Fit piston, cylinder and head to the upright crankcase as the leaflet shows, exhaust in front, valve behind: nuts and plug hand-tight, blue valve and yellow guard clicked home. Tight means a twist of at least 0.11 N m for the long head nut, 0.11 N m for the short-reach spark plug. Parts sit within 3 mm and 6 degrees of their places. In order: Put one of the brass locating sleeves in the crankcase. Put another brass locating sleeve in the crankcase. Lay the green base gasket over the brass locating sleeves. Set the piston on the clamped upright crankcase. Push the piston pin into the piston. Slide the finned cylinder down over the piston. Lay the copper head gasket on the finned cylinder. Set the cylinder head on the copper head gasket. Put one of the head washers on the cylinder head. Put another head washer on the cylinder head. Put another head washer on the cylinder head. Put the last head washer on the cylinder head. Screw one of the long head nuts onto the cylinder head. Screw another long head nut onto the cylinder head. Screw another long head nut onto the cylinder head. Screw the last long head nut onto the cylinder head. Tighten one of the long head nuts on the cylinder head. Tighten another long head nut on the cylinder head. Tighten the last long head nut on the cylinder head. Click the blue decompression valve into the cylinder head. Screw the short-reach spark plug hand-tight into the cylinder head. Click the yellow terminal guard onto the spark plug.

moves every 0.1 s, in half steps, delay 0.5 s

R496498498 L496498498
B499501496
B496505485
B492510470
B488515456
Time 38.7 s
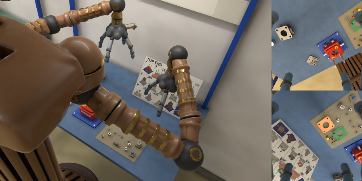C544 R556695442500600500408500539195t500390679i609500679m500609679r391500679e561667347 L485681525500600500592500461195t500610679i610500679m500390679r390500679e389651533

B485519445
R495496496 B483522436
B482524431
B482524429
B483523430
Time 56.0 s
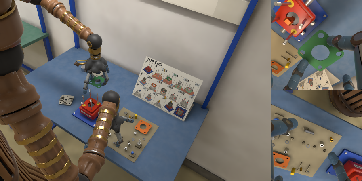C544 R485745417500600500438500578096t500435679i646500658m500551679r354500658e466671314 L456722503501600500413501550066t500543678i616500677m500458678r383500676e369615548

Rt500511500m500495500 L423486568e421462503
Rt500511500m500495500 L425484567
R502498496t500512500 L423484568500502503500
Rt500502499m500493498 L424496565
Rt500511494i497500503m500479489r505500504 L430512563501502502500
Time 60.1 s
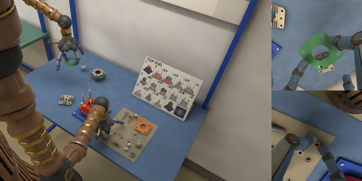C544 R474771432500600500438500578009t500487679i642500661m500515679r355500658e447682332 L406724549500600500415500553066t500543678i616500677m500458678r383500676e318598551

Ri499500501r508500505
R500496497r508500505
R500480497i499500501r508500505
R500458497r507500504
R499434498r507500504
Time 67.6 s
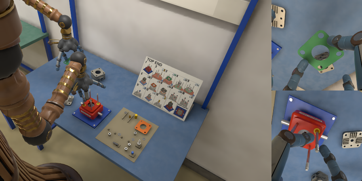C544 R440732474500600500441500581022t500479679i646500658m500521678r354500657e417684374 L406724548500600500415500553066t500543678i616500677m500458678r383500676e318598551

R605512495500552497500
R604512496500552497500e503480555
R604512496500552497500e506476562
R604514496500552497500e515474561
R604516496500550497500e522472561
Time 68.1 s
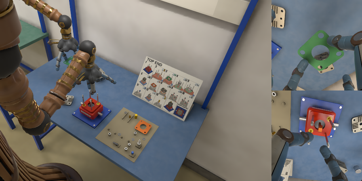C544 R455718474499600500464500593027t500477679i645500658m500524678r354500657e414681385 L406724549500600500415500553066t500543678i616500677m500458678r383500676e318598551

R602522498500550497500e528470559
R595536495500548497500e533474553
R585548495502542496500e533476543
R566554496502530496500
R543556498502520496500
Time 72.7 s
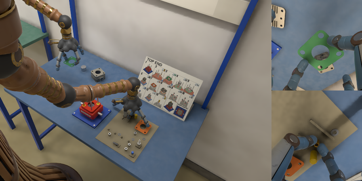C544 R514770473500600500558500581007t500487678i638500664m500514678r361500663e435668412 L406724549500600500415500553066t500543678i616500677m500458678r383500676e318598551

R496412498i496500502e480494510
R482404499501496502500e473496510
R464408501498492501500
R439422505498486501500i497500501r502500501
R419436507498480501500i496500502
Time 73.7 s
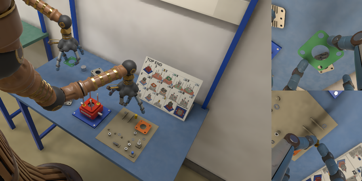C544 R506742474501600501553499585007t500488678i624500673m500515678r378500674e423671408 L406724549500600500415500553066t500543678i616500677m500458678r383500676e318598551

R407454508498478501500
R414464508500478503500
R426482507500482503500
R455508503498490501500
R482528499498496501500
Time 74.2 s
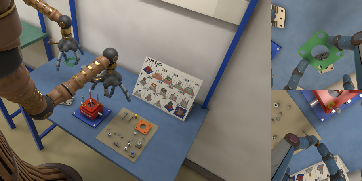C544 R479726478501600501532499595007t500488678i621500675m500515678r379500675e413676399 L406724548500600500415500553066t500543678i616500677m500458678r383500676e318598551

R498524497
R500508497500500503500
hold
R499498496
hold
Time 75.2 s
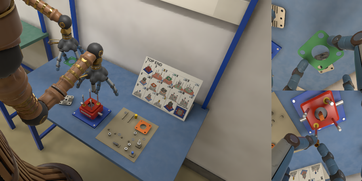C544 R461724480500600500518500598007t500488678i621500675m500515678r379500675e408678392 L406724549500600500415500553066t500543678i616500677m500458678r383500676e318598551

R498500497
hold
hold
R498498494
R500500493
R501504494
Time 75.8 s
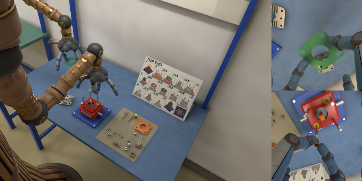C544 R461724480500600500518500598007t500488678i621500675m500515678r379500675e409678392 L406724549500600500415500553066t500543678i616500677m500458678r383500676e318598551

R499508496
R498508497
R499508498
R499510498
R499514496
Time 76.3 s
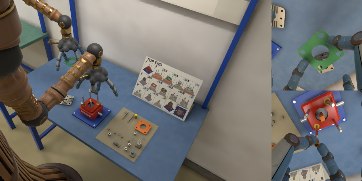C544 R461724479500600500518500598007t500488678i621500675m500515678r379500675e409678392 L406724549500600500415500553066t500543678i616500677m500458678r383500676e318598551

R499518496e496498501
R499522496
R498528497
R500536497
R500544497
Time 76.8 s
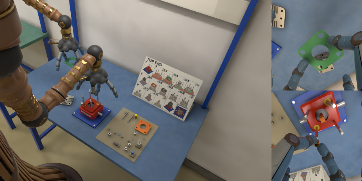C544 R461727479500600500518500598007t500488678i621500675m500515678r379500675e409678391 L406724549500600500415500553066t500543678i616500677m500458678r383500676e318598551

R499546496
R499544496
R500538497
R499532496
R498522497e495498504
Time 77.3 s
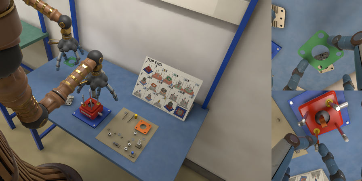C544 R461735479500600500518500598007t500488678i621500675m500515678r379500675e410679389 L406724548500600500415500553066t500543678i616500677m500458678r383500676e318598551

R498514497
R499506498
R500502497
hold
R499500496
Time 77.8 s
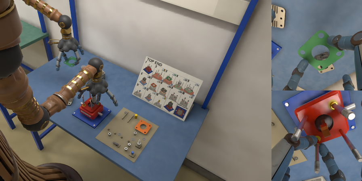C544 R461747479500600500518500598007t500488678i621500675m500515678r379500675e411680387 L406724549500600500415500553066t500543678i616500677m500458678r383500676e318598551

hold
hold
hold
Rt500502499m500497498
Rt500501500m500499500
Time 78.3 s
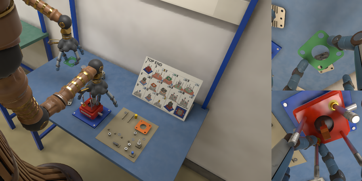C544 R461749479500600500518500598007t500488678i621500675m500515678r379500675e411680387 L406724549500600500415500553066t500543678i616500677m500458678r383500676e318598551

Rt500499500m500501500
Rt500498500m500502500
Rt500497499m500502499
Rt500497500m500503500
Rt500494500i510500494m500504500r490500494
Ri516500490r484500490
Ri519500488r482500488
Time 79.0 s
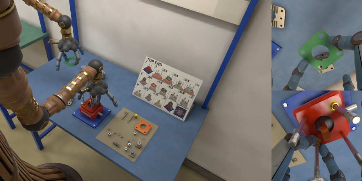C544 R461749479500600500518500598009t500487679i621500675m500516679r379500675e411680387 L406724549500600500415500553066t500543678i616500677m500458678r383500676e318598551

Ri515500489r486500490
Ri510500492r490500492
hold
Ri503500497r496500497
Ri503500497
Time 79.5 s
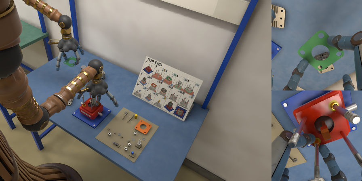C544 R461749479500600500518500598018t500482678i625500672m500520678r374500672e411680387 L406724549500600500415500553066t500543678i616500677m500458678r383500676e318598551

Ri505500496
R500484497i505500496
R500460497
R499434496i504500496
R498412497i502500498
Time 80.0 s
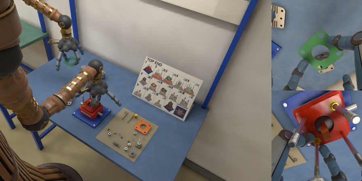C544 R461749479500600500518500598021t500480678i641500662m500521678r355500658e411680387 L406724549500600500415500553066t500543678i616500677m500458678r383500676e318598551

R499402496e484488532 L503492488
R503398493e481484539 L513484473
R512424476500504500500t500501500m500498500 L529482452
R532468445498512501500t500504498i495500504m500494497r503500503 L543490427498500501500
R547508421498516501500t500501500i500501500m500499500r500500499 L553496410
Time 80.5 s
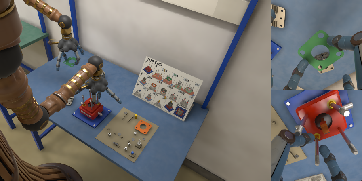C544 R461741479500600500518500598021t500480678i644500659m500521678r354500658e411680387 L406724549500600500415500553066t500543678i616500677m500458678r383500676e318598551

R552532415500518500500t500499501i501500499m500501501r499500499 L556496410498500501500e558528505
R549542415500518500500r498500498 L555498408e562526504
R546544417498516501500 L551498411498500501500
R544542421498516501500 L548498413
R544538424500516500500 L546498417498500501500
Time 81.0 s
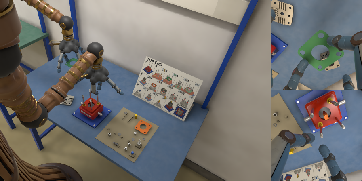C544 R463720474500600501522499598018t500481678i645500658m500519678r355500658e410679388 L412721539500600499415500553066t500543678i616500677m500458678r383500676e323600552

R542538422501514502500 L548500416497500500500
R546542417501516502500e566494407 L551498414497500500500e573532489
R548542416501516502500e546490417 L551498411498500501500e581532486
R546542417501516502500e536488424 L552498408498500501500e582534480
R546544420501516502500e528486433 L551498411e581534476
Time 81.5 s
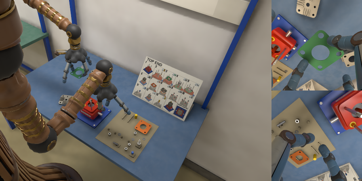C544 R477731452501600500537500593020t500480679i646500658m500520679r354500658e426686364 L426721515498600498415500553066t500543678i616500677m500458678r383500676e340608552

R542546425501516502500e516486444 L548498413497500500500e579534472
R533550439501512502500e508490460 L543504427
R520556463500506500500e503496480 L526516454
R508554484e500500497 L509522479
R499548496500502500500e499502506 L501512494
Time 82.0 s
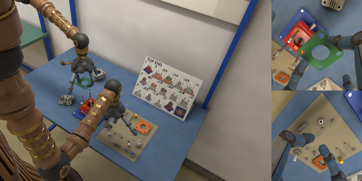C544 R490742431501600500551499586020t500480679i646500657m500520679r354500658e444684337 L440721491497600496415500553066t500543678i616500677m500458678r383500676e360618549

R496536498
hold
R499502498
L498500497
hold
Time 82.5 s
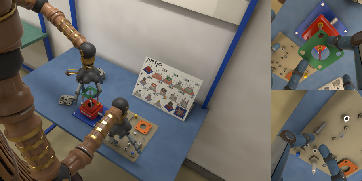C544 R498757418500600501558500581020t500480679i646500657m500520679r354500658e446681327 L450724475497600495415500553066t500543678i616500677m500458678r383500676e375625542

hold
hold
R498498501 L498498501
R497498502
hold
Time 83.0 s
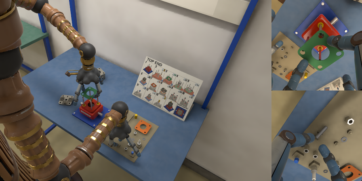C544 R497762418500600501559500581020t500480679i646500657m500520679r354500658e446681327 L450724475498600495415501553066t500543678i616500677m500458678r383500676e375625542

L497500500
hold
L499498498501500502500
L499498498498498504500
L499500498495498506500
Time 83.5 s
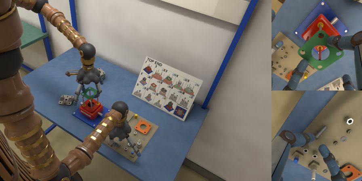C544 R497762418500600501559500581020t500480679i646500657m500520679r354500658e446681327 L450725475498600495415501553066t500543678i616500677m500458678r383500676e374625542

L499502498
L499506498
L499508498
L498510497
L498512497
L499516498
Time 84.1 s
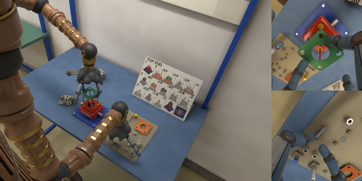C544 R497762418500600501559500581020t500480679i646500657m500520679r354500658e446681327 L450725475494600493414499552066t500543678i616500677m500458678r383500676e375625542

L497524500
L497532500
L497536500
L499538498
L499536498
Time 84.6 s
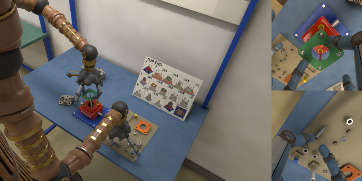C544 R497762418500600501559500581020t500480679i646500657m500520679r354500658e446681327 L450728475494600493415499552066t500543678i616500677m500458678r383500676e375627541

L499532498
L496528498e504508492
L496522498
L500514500
L500510500
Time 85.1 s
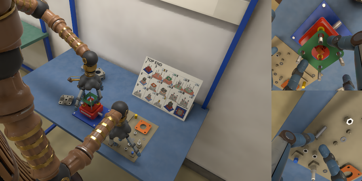C544 R497762418500600501559500581020t500480679i646500657m500520679r354500658e446681327 L450738475494600493415499552066t500543678i616500677m500458678r383500676e375631539

L499506498
hold
L497500500
hold
hold
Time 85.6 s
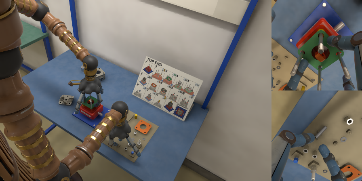C544 R497762418500600501559500581020t500480679i646500657m500520679r354500658e446681327 L450744475494600493415499552066t500543678i616500677m500458678r383500676e376634536

L499500498499500498500
hold
L498502497500500497500
hold
L499502498
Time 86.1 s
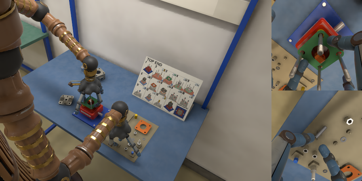C544 R497762418500600501559500581020t500480679i646500657m500520679r354500658e446681327 L450745475494600493415499552066t500543678i616500677m500458678r383500676e376635536

hold
hold
L497500500
hold
hold
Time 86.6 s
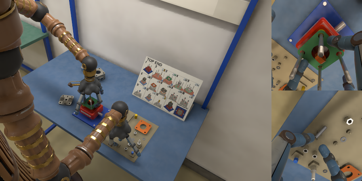C544 R497762418500600501559500581020t500480679i646500657m500520679r354500658e446681327 L450746475496600493415500552066t500543678i616500677m500458678r383500676e375635536

L496500498
hold
L498500497
L499500496
L500500497
hold
L500498500
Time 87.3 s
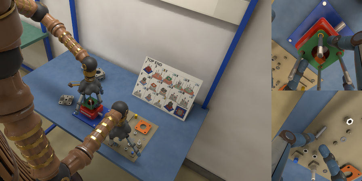C544 R497762418500600501559500581020t500480679i646500657m500520679r354500658e446681327 L450746475496600493415500552066t500543678i616500677m500458678r383500676e375635536

L500498500
L500500500
L498500501
L497500500
L496500498
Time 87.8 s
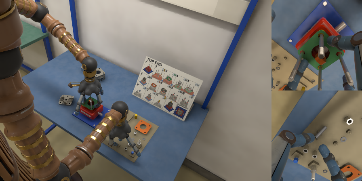C544 R497762418500600501559500581020t500480679i646500657m500520679r354500658e446681327 L450746475496600493415500552066t500543678i616500677m500458678r383500676e375635536

hold
hold
L499500498
hold
hold
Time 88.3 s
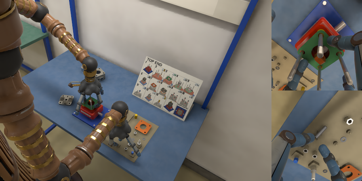C544 R497762418500600501559500581020t500480679i646500657m500520679r354500658e446681327 L450747475496600493415500552066t500543678i616500677m501458678r383500676e375635536

L499502498
L499504498
L497506500
L497506500
hold
L499502498
hold
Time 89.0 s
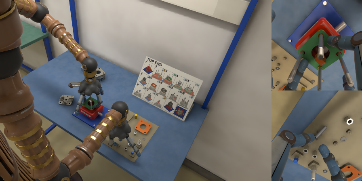C544 R497762418500600501559500581020t500480679i646500657m500520679r354500658e446681327 L450747475496600493415500552066t500543678i616500677m501458678r383500676e375636536

hold
hold
Lt500491497i502500498m499514495r498500499
Lt500501499i514500492m499502498r487500493
Lt500512501i517500491m500488501r480500488
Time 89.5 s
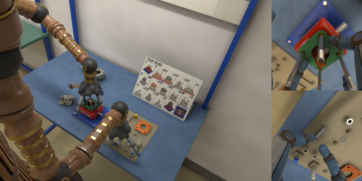C544 R497762418500600501559500581020t500480679i646500657m500520679r354500658e446681327 L450749475496600493415500552066t500543678i616500677m501458678r383500676e375637535

Lt500516501i523500486m500482501r478500486
Li518500487r482500487
Li512500490r490500492
Lr494500495
Li503500497
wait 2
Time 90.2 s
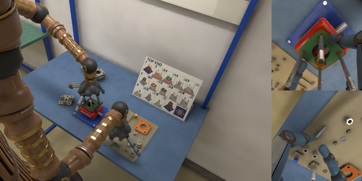C544 R497762418500600501559500581020t500480679i646500657m500520679r354500658e446681327 L450749475496600493415500552084t500553678i633500668m500449678r365500666e375637535

L497480500
L497460500
L499438498
L499426498e505464524
L499422498e506458525
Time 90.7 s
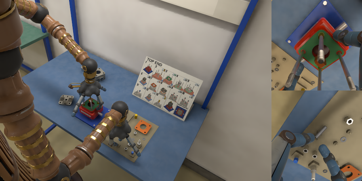C544 R497762418500600501559500581020t500480679i646500657m500520679r354500658e446681327 L450749475496600493415500552100t500559679i646500658m500440678r354500657e375637535

L499426498
L499442498
L497462500
L499480498
hold
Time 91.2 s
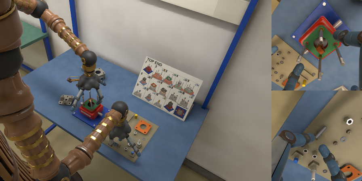C544 R497762418500600501559500581020t500480679i646500657m500520679r354500658e446681327 L450734475496600493415501552100t500560679i646500657m500440678r354500657e374631539

hold
hold
hold
Lt500508502i495500504m500493502r505500504
Lt500520504i484500512m500477504r517500512
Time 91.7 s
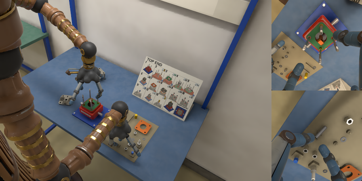C544 R497762418500600501559500581020t500480679i646500657m500520679r354500658e446681327 L450723475496600493414500552100t500560679i646500657m500440678r354500657e374625543

Lt500535503i472500518m500462502r528500518
Lt500537499i470500517m500459498r530500517
Lt500529496i478500511m500471496r522500511
Lt500515497
Lt500507499
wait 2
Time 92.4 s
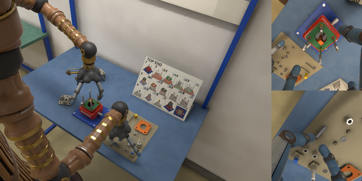C544 R497762418500600501559500581020t500480679i646500657m500520679r354500658e446681327 L450723475496600493415500552141t500580683i632500668m500419683r369500668e374625542

L493488515500498500500t500500499
L487482534500494500500t500497499i497500500m500503500r503500500
L479498562502488499500t500491500i491500500m500509500r508500500
L471518586502484499500t500488500i488500500m500512500r512500500
L467528598502482499500t500490500i489500500m500512500r511500500e433490514
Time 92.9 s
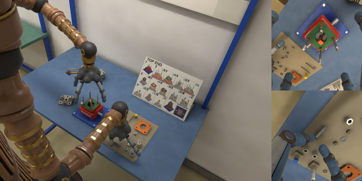C544 R497762418500600501559500581020t500480679i646500657m500520679r354500658e446681327 L450723475496600493415500552195t500610679i610500679m500391679r390500679e374625542

L467528598502480499500t500493500i489500500m500511500r511500500e439490512
L469530597503480500500t500495500i489500500m500511500r511500500e443496507
L471528596503482500500t500495500i489500500m500512500r511500500e446496504
L471526596503482498500t500494500i489500500m500512500r511500500e452496502
L471528596504480499500t500492500i489500500m500512500r511500500e456498500
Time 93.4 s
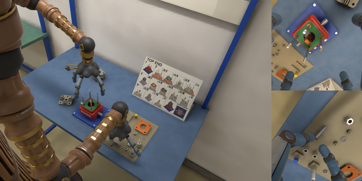C544 R497762418500600501559500581020t500480679i646500657m500520679r354500658e446681327 L446723488497600493411500545183t500601679i601500679m500399679r399500679e364622546

L471528596504480499500t500492500i489500500m500512500r511500500e464500499
L471528596504482499500t500491500i489500500m500512500r511500500
L469528597503482500500t500491500i489500500m500512500r511500500
L471528596502480499500t500491500i488500500m500512500r512500500
L471528596504480499500t500491500i488500500m500512500r512500500e485506496
